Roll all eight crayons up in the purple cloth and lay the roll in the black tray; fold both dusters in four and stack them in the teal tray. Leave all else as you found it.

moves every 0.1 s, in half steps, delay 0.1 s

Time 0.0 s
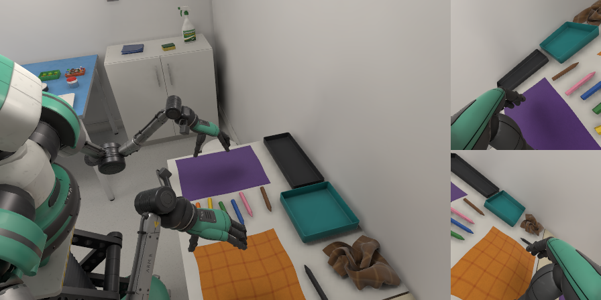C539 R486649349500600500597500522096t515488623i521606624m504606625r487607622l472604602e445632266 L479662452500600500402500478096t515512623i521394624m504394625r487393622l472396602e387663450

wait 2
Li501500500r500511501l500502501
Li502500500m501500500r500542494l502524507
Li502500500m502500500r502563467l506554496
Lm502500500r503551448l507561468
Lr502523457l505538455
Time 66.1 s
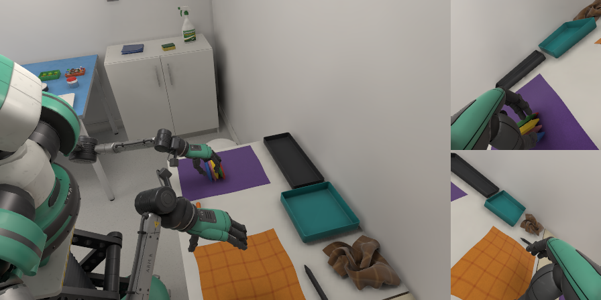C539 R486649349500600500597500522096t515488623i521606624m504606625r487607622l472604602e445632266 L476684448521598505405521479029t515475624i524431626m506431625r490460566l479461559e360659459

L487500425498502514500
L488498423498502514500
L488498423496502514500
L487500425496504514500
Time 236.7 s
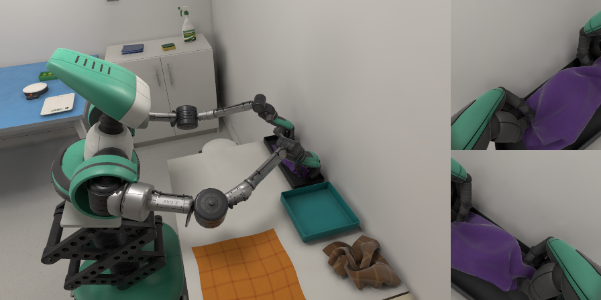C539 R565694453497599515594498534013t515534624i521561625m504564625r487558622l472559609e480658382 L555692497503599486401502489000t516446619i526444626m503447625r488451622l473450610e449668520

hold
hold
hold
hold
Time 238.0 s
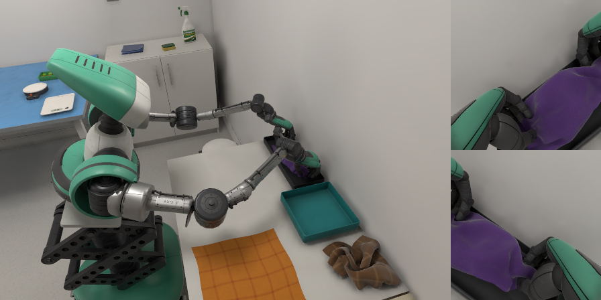C539 R565694453497599515594498534013t515534624i521561625m504564625r487558622l472559609e480658382 L553691497504599487401503488029t516477624i521432625m504433625r487434622l472433609e448669521

L498500500m500490500l501490500
L496500499t500502500l501495500
L496500499500498498500l501496500
Ll500497500
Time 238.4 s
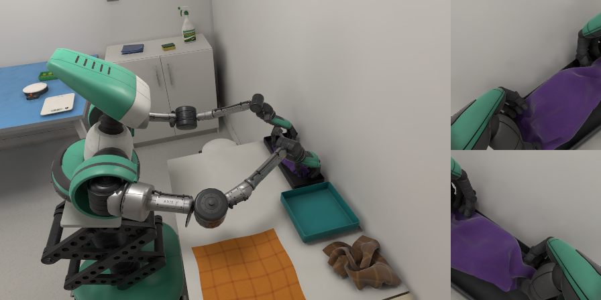C539 R565694453497599515594498534013t515534624i521561625m504564625r487558622l472559609e480658382 L553691497505599487401503487060t515491624i521416626m504416625r487416622l473416609e448670522

L498500500
L498500500500498498500
L496500501
hold
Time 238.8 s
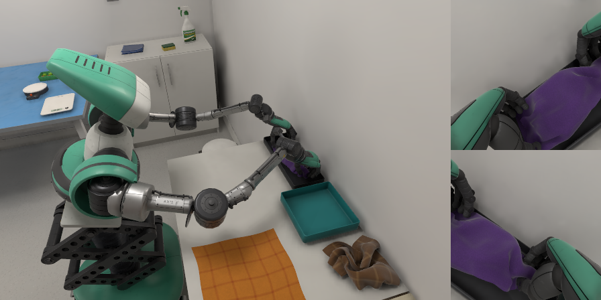C539 R565694453497599515594498534013t515534624i521561625m504564625r487558622l472559609e480658382 L552691497506599487401505486060t515491624i521416626m504416625r487416622l473413609e447671522

L498500500
L499504498500498500500
L500508500
L500510500
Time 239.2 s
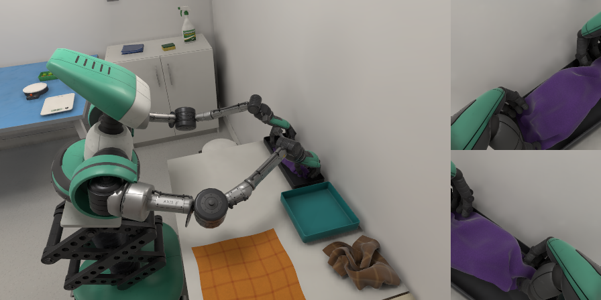C539 R565694453497599515594498534013t515534624i521561625m504564625r487558622l472559609e480658382 L552691497507599487401505485060t515491624i521416626m504416625r487416622l473413609e447671523

L500510500
hold
L502502500
hold
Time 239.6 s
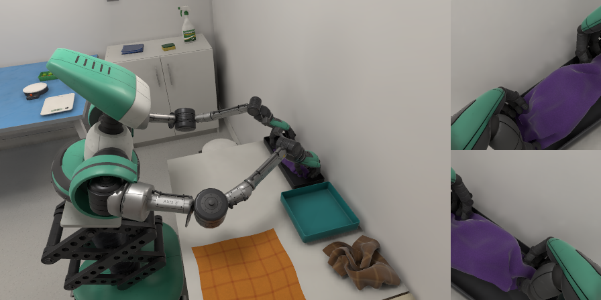C539 R565694453497599515594498534013t515534624i521561625m504564625r487558622l472559609e480658382 L552693497507599487401505485060t515491624i521416626m504416625r487416622l473413609e446672523

hold
L500500500
hold
hold
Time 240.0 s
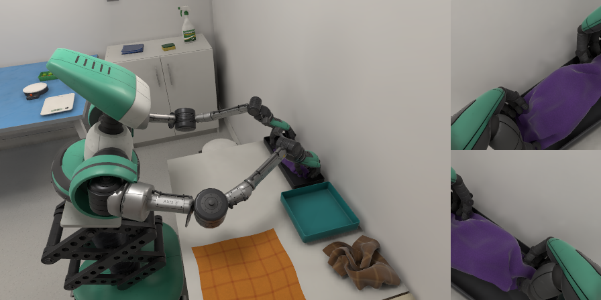C539 R565694453497599515594498534013t515534624i521561625m504564625r487558622l472559609e480658382 L552693497507599487401505485060t515491624i521416626m504416625r487416622l473413609e446672523

L500504500
L500506500
L500508500
L500508500
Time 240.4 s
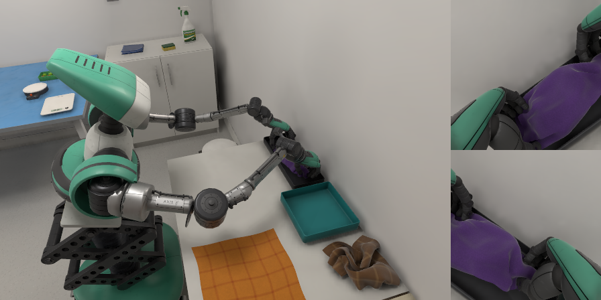C539 R565694453497599515594498534013t515534624i521561625m504564625r487558622l472559609e480658382 L552693497507599487401505485060t515491624i521416626m504416625r487416622l473413609e446673523

hold
hold
Lt499500500
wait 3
Lt499501500
hold
hold
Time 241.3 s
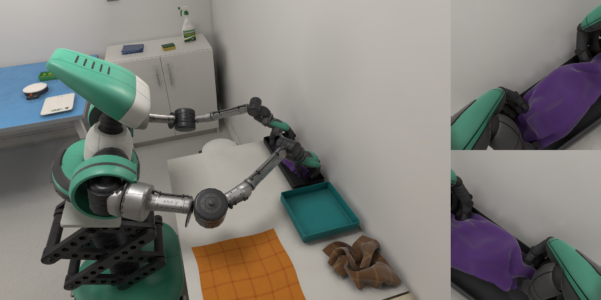C539 R565694453497599515594498534013t515534624i521561625m504564625r487558622l472559609e480658383 L552693497507599487401505485060t515490624i521416626m504416625r487416622l473413609e446673523

hold
hold
hold
hold
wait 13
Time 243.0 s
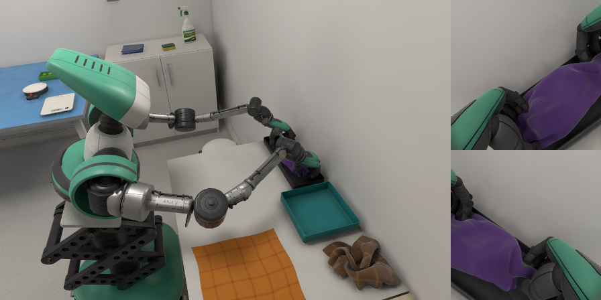C539 R565694453497599515594498534013t515534624i521561625m504564625r487558622l472559609e480658383 L552693497507599487401505485060t515491624i521416626m504416625r487416622l473413609e446673523

hold
hold
hold
hold
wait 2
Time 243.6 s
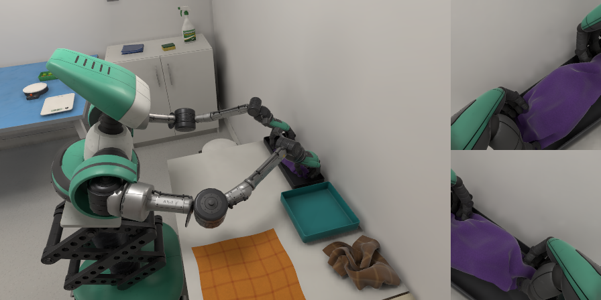C539 R565694453497599515594498534013t515534624i521561625m504564625r487558622l472559609e480658383 L552693497507599487401505485060t515491624i521416626m504416625r487416622l473413609e446673523

Lt500501501
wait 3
Lt500497500i500501500m500501500r500504500l500504500
Lt500490499i500505500m500503500r500505500l500505500
Lt501482497i500509499m500505499
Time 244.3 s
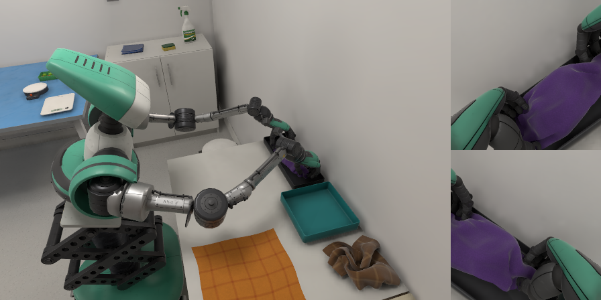C539 R565694453497599515594498534013t515534624i521561625m504564625r487558622l472559609e480658383 L552693497507599487401505485060t515490625i521416626m504416625r487416622l473414609e446673523

Lt501482497i500510499m500506499r500504500l500503500
Lt500490499i500508499m500507500r500507500l500507500
L502504500500502502500t499498500m500507500r500508500l500508500
L502504500499502506500t499502501r500508500l500508500
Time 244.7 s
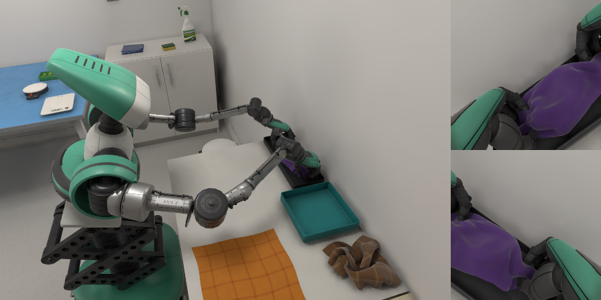C539 R565694453497599515594498534013t515534624i521561625m504564625r487558622l472559609e480658382 L552694497507599487401505485035t516474623i521425625m504421624r487422622l473420610e446673523

Lm500504500r500506500l500506500
L500504500499500504500t500503501m500503501r500504500
Lr500503500
Ll500502500
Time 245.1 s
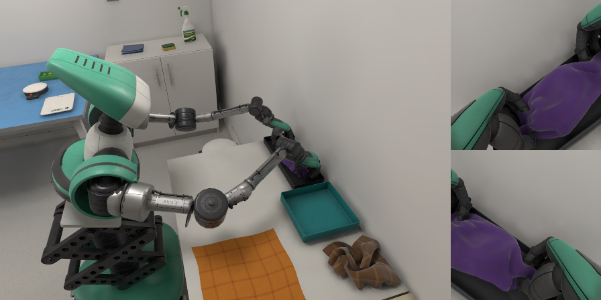C539 R565694453497599515594498534013t515534624i521561625m504564625r487558622l472559609e480658382 L552694497504599487401502486032t516475624i521428625m504428624r488431622l472430610e447672522

Lt500501500r500502500
Lm500501500
Lt500502500r500500499
Lt500505501i500497501m500497501r500494500l500495500
L502506500t500509501i500492501m500492501r500488500l500487500
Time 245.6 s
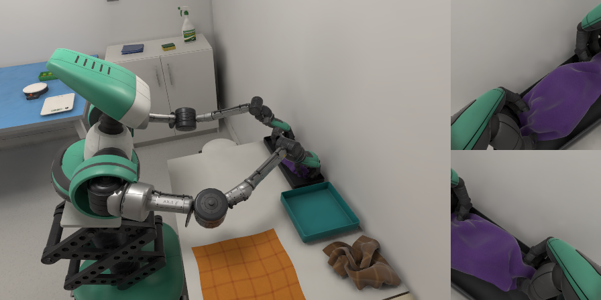C539 R565694453497599515594498534013t515534624i521561625m504564625r487558622l472559609e480658382 L552694497504599487401502486034t515477624i521428625m504429625r488434622l472432610e447671522

Lt500510500i500490500m500490500r500487500l500485500
R500508500 Lt499508500i500493500m500490501r500489500
Lt499506499m499492500r500494500
Lt499504500m499494501
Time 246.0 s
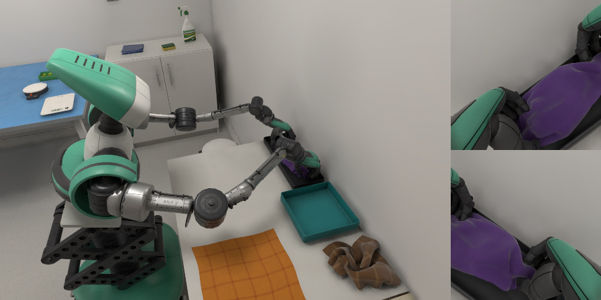C539 R565694453497599515594498534013t515534624i521561625m504564625r487558622l472559609e480658382 L552694497504599487401502485053t515488625i521419625m504420625r487419622l472416610e447671522

Lm499495501
Lt500497500i500501500m500498501r500504500l500503500
Lt501485499i500506500m500503500r500506500l500505500
Lt502473496i500512499m500506500
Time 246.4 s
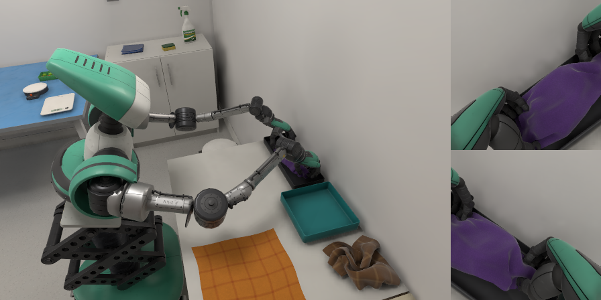C539 R565694453497599515594498534013t515534624i521561625m504564625r487558622l472559609e480658382 L552694497504599487401502485055t515489624i521419625m504418625r488420622l472418610e447671522

Lt503468492i500516497m500510499r500503500l500503500
Lt502476493i500514497m500511499r500505500l500506500
L502506500t500493499i500507499r500508500l500508500
Lt499503502
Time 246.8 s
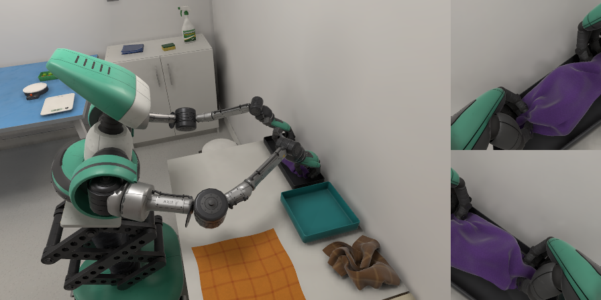C539 R565694453497599515594498534013t515534624i521561625m504564625r487558622l472559609e480658382 L552694497504599487401502485009t517456618i521436623m504428624r488426622l472424610e447671522

Lt499512505i500496502m500500501r500502500l500501500
L500504498t498518505i500492502m500497502r500497500l500496500
Lt499520504i500490502m500495502r500495500l500495500
Lt499514502
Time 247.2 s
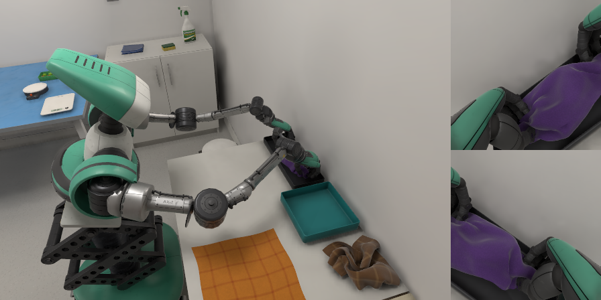C539 R565694453497599515594498534013t515534624i521561625m504564625r487558622l472559609e480658382 L552694497504599487401502485025t516470623i521431625m504430624r488428622l472426610e447671522

Lt499511501m500495501
Lt499509501m500495501
hold
L502506500t500499500i500502500m500499501r500504500l500503500
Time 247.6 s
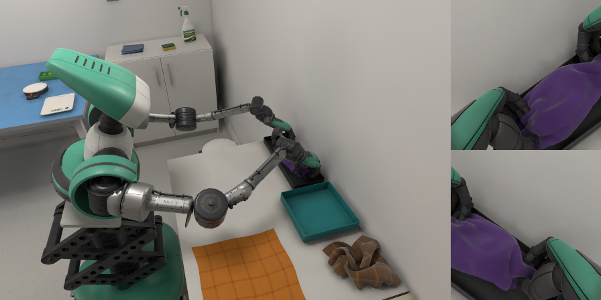C539 R565694453497599515594498534013t515534624i521561625m504564625r487558622l472559609e480658382 L552693497504599486401502485040t515481625i521426626m504426625r488425622l472424610e447671521

Lt500490499i500505499m500502500r500507500l500506500
Lt501483496i500508498m500504499r500506500
Lt501481496i500509498m500505499
Lt502480494i500510498m500507499r500502500l501503500
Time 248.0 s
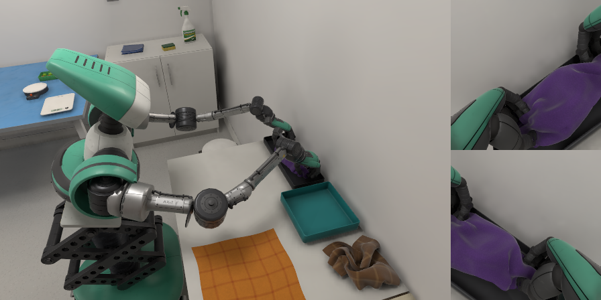C539 R565694453497599515594498534013t515534624i521561625m504564625r487558622l472559609e480658382 L553694497504599486401502485029t515473623i521431625m504427625r488431622l472429610e447671521

L502504500i500508498r500502500
Lt501487495i500509498m500507499r500503500l500504500
Lt500495499i500505499r500504500l500504499
L502504500i500505499r500504500l500504499
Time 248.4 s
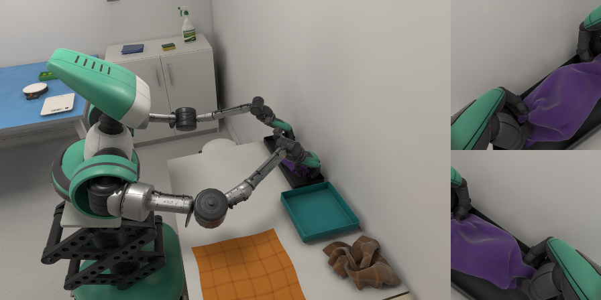C539 R565694453497599515594498534013t515534624i521561625m504564625r487558622l472559609e480658382 L553694497504599487401502485002t517454618i521439623m504436623r488435621l472433610e448671521

Lt500496499i500507499m500503500r500504500l500504500
Lt500498500i500506499r500503500l500503500
Lr500503500l500503500
L502504499t500494498i499507498m500502500
